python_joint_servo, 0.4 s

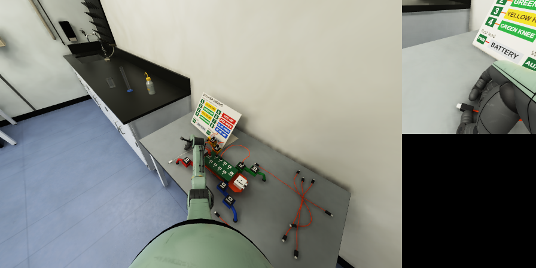R joints -2 31 64 15 -52 24, 812 109 4, 12 48 -87, 96 -28 -3, 12, tips 23 35 128, 23 78 131, 8 53 90, -13 48 80. Torso joints 623. Base. Head 0 44. Camera 112 0 807, 72 0 -69, 0 -100 0
arm.servo_j([-0.028, 0.535, 1.119, 0.254, -0.909, 0.420])
arm.gripper.move(0.012)
arm.move_thumb(0.023, 0.035, 0.128)
arm.move_index(0.023, 0.078, 0.131)
arm.move_middle(0.008, 0.053, 0.090)
arm.move_ring(-0.013, 0.048, 0.080)
torso.move(0.623)
base.move(0.000, 0.000, 0.000)
head.move(0.000, 0.767)

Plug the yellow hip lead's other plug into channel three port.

arm.servo_j([-0.029, 0.535, 1.093, 0.256, -0.880, 0.414])
arm.gripper.move(0.010)
arm.move_index(0.023, 0.076, 0.130)
arm.move_middle(0.007, 0.052, 0.090)
base.move(0.000, 0.000, -0.001)
